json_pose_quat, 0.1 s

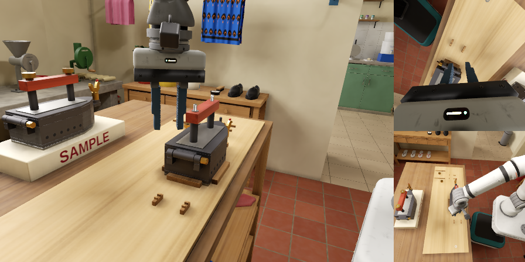R 482 211 993, 0 0 -100, 65 76 0, 28. Camera 175 529 1139, 57 -75 -34, -78 -62 5
{"arm": {"position": [0.482, 0.211, 0.993], "rotation": [0.001, 0.347, 0.938, -0.001], "gripper": 0.028}}

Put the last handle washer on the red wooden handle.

{"arm": {"position": [0.469, 0.257, 0.966], "rotation": [0.002, 0.310, 0.951, -0.001]}}
